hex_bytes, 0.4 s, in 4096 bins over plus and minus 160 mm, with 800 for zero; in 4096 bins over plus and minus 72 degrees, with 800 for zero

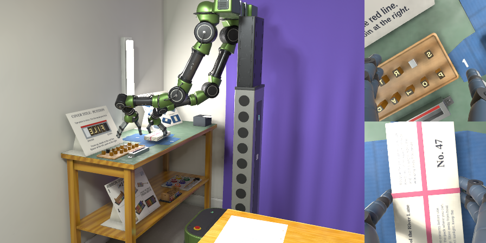R -164 580 2573, 15 92 36, 92 0 -40, 92, tips 0 -55 145, 12 55 147, -12 55 147. L -324 530 2352, -14 96 23, 87 1 49, 126, tips 0 75 145, 12 -74 147, -12 -74 147. Base. Camera 618, 0 19 98, 100 -1 0

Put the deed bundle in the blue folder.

7717E1872800800800630800800800800800800800800800800800800800800800000800800800800800800800800800800800800
